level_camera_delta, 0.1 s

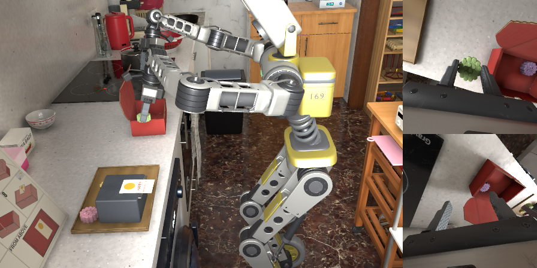R -244 510 1564, -16 92 -36, 73 -13 -67, 76. L -228 566 1217, -31 95 -3, -10 0 99, 44. Base. Camera 684, -2 47 88, 100 5 0

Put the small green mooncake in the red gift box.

R500500500 L497504560500505501496 B500500500
